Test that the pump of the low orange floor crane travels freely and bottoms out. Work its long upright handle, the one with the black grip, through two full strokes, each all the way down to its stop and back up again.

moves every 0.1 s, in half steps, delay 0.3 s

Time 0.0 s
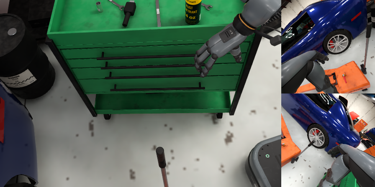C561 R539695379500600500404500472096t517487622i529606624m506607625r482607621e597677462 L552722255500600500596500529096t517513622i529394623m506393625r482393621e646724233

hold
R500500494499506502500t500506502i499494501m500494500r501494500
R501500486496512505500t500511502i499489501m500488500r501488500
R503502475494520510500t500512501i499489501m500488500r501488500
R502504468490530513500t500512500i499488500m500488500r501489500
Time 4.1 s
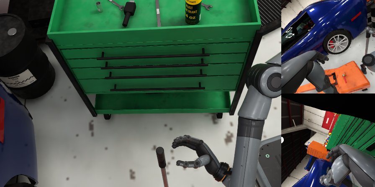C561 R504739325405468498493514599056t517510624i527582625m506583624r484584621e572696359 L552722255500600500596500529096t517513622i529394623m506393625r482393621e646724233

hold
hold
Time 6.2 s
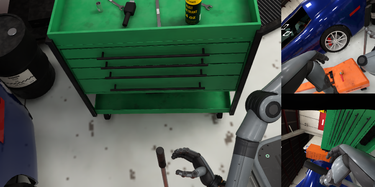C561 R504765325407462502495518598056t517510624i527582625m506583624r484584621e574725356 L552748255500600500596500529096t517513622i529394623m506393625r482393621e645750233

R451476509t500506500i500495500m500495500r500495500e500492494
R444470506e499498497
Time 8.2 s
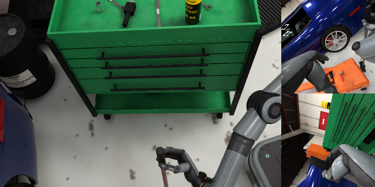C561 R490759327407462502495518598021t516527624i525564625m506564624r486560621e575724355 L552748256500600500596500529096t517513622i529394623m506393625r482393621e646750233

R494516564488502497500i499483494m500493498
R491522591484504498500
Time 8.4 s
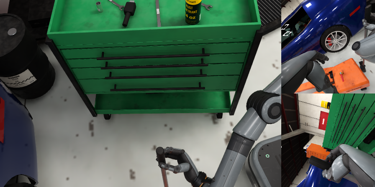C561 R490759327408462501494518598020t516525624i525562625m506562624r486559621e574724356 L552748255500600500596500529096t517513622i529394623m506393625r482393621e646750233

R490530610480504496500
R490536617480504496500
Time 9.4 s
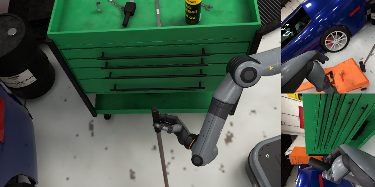C561 R486775371407467514496549587020t516524624i525560624m506560624r486558620e560715384 L552748255500600500596500529096t517513622i529394623m506393625r482393621e646750233

R494576601479504494500t506535488i499486495r500499500
R493582598479506494500
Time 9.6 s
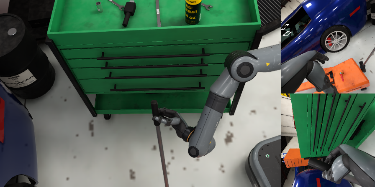C561 R485781381407468517497555583020t516524624i525560624m506560624r486558620e560716390 L553748255500600500596500529096t517513622i529394623m506393625r482393621e646750233

R494586597479506494500
R495588595479504494500t506535487r500498499
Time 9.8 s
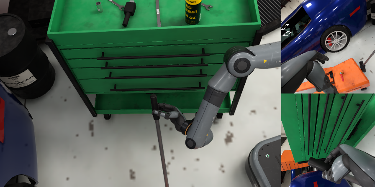C561 R484787390406471519497561579020t516523624i525560624m506560624r486558620e559718395 L553748255500600500596500529096t517513622i529394623m506393625r482393621e646750233

R496592591477504493500 L496500505
R495596588478504491500
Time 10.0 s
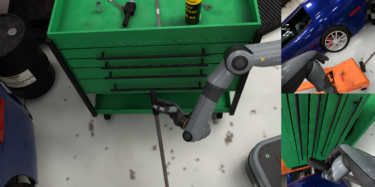C561 R483795400406473523498567574021t516523624i525560625m506560624r486558621e559721400 L553748255500600500596500529096t517513622i529394623m506393625r482393621e646750233

R496600585478504491500t504535487i499484493m500495497r500497499
R497602578479504494500t504535488
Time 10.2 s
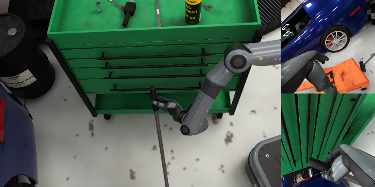C561 R482805410406476525499574567021t516523624i525560625m506560624r486558620e561727406 L553748255500600500596500529096t517513622i529394623m506393625r482393621e646750233

R499594568481504493500
R501584558484502491500i499486494
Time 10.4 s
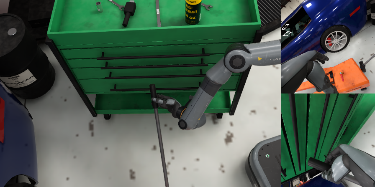C561 R481812416406479527501578563021t516523624i525560624m506560624r486557620e561730407 L553748255500600500596500529096t517513622i529394623m506393625r482393621e646750233

R500570548486502492500r500498499
R502560539488502493500
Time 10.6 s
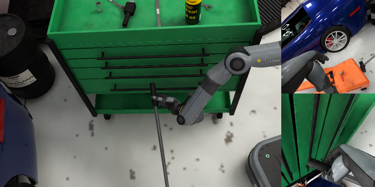C561 R480823424406482529502583556021t516522624i525558624m506559623r487556620e564739410 L553748255500600500596500529096t517513622i529394623m506393625r482393621e646750233

R503550531491502494500
R503540525493504495500
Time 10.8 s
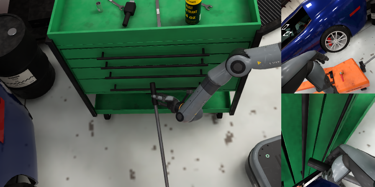C561 R480827427406484530502585553021t516522624i525558624m506559623r487556620e565741410 L553748255500600500596500529096t517513622i529394623m506393625r482393621e646750233

R503530519
R505522515498502495500
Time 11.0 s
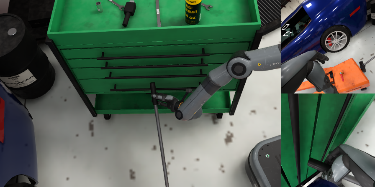C561 R480832430406485530502587550021t516522624i525558624m506559623r487556620e568746409 L553748255500600500596500529096t517513622i529394623m506393625r482393621e646750233

hold
hold
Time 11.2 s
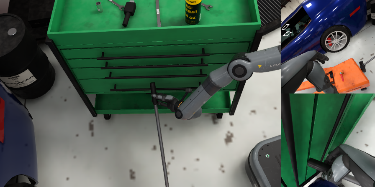C561 R480833431406485531503587549021t516522624i525558624m506559623r487556620e568748409 L553748255500600500596500529096t517513622i529394623m506393625r482393621e646750233

R503522514
R503524514498502495500
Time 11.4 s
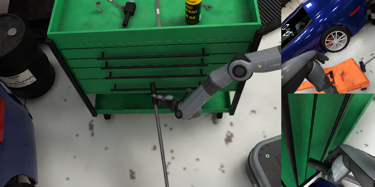C561 R480833431406486531503587549021t516521624i525558624m506559623r487556620e568748409 L553748255500600500596500529096t517513622i529394623m506393625r482393621e646750233

R503522514
R504520512
R505506504502502494500
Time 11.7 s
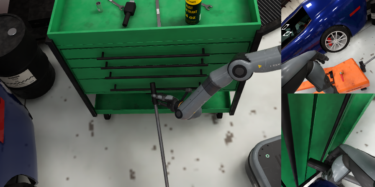C561 R480834431406486531503587549021t516521624i525558624m506558623r487556620e569748409 L553748255500600500596500529096t517513622i529394623m506393625r482393621e646750233

R505486493506502496500
R506464481510502497500
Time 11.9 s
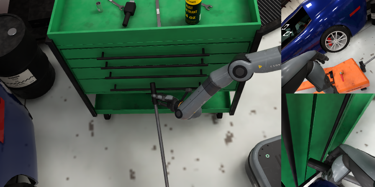C561 R480834431406486531502588548021t516521624i524558624m506558622r487556620e569748409 L553748255500600500596500529096t517513622i529394623m506393625r482393621e646750233

R507448471514502497500
R508436458519502497500
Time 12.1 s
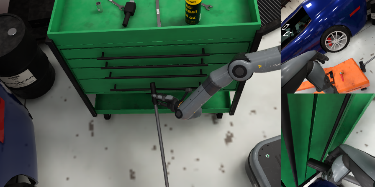C561 R480833430406486531503587549021t516521624i524558624m506558622r487556620e568747409 L553748255500600500596500529096t517513622i529394623m506393625r482393621e646750233

R508432452520502499500
R509430445522500500500e484446476
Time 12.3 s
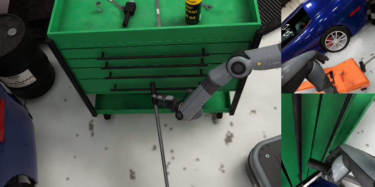C561 R480827427406484530502585552021t516521624i524558624m506558622r487556620e566742410 L553748255500600500596500529096t517513622i529394623m506393625r482393621e646750233

R510432444522500498500e486452475
R509434439522502500500e491462475
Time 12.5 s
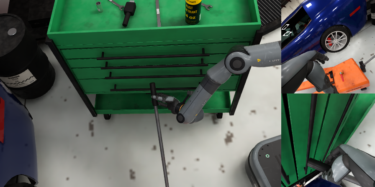C561 R481819421406482529502582558021t516521624i524558624m506558623r487556620e563736410 L553748255500600500596500529096t517513622i529394623m506393625r482393621e646750233

R508436436522502500500e493466469
R509440435522502500500e495470464
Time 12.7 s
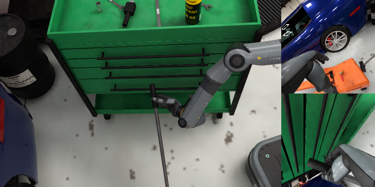C561 R481809414406478526500577564021t515521624i524558624m506558623r487556620e561729408 L553748255500600500596500529096t517513622i529394623m506393625r482393621e646750233

R508442430522502500500e497472458 L497500503
R509444428522502500500
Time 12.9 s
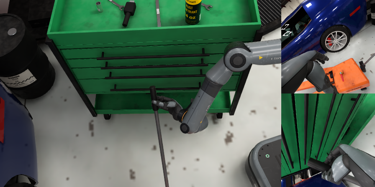C561 R482800405406475524499571570021t515521624i524558624m506558623r487556620e560724405 L553748255500600500596500529096t517513622i529394623m506393625r482393621e646750233

R508448426522502500500
R509450424522502500500
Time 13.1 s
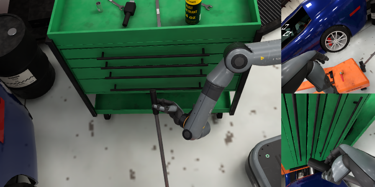C561 R483790394406472521498564577021t515521624i524558624m506558623r487556620e559719398 L553748255500600500596500529096t517513622i529394623m506393625r482393621e646750233

R510452420522500500500
R509456418521500502500
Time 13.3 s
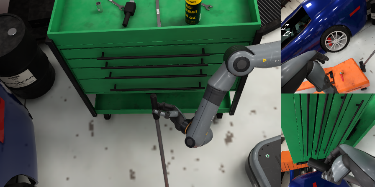C561 R484785387406471519498559581021t515521624i524558624m506558623r487556620e559717395 L553748255500600500596500529096t517513622i529394623m506393625r482393621e646750233

R510460416521502502500
R509462413522502500500
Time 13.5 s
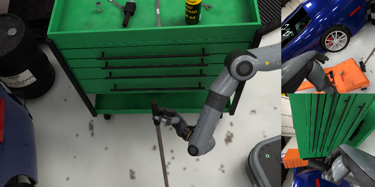C561 R485778377406469516497553585021t515521624i524558624m506558623r487556620e560716390 L553748255500600500596500529096t517513622i529394623m506393625r482393621e646750233

R509466411522500500500
R508470409521500502500
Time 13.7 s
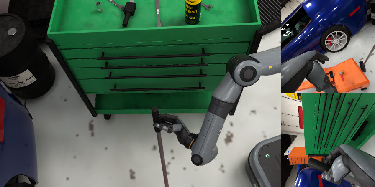C561 R486772367407466513496546589021t515521624i524558624m506558623r487556620e561715383 L553748255500600500596500529096t517513622i529394623m506393625r482393621e646750233

R508474409521500502500
R507478417519500501500
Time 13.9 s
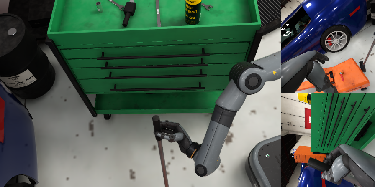C561 R488766353407465509496537593021t515521624i525558624m506559623r487556620e564716372 L553748255500600500596500529096t517513622i529394623m506393625r482393621e646750233

R507484428517500500500
R505490450513502499500
